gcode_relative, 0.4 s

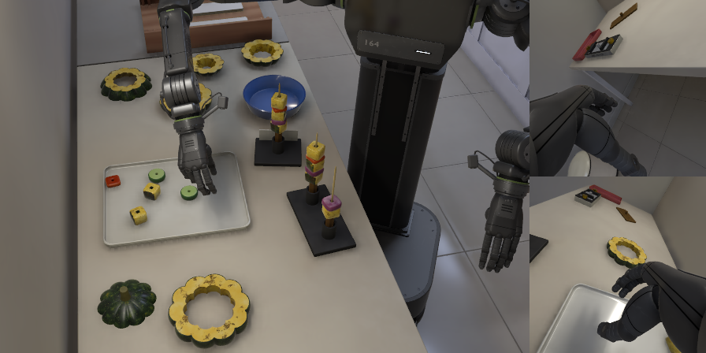R 505 -319 893, -8 28 -96, 96 26 0, 45, tips 13 10 104, 20 68 106, 6 68 105, -8 34 55, -18 33 50. L 502 260 887, 0 0 -100, -100 0 0, 81, tips 13 10 103, 18 -89 104, 3 -90 105, -11 -90 102, -24 -88 86. Base. Camera 1397 91 1850, -68 -22 -70, -31 95 0

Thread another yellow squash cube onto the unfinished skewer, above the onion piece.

T1 G91 G1 X0.9 Y-94.5 Z-8.4 A0.1 B0.1 C-12.2 S45.1
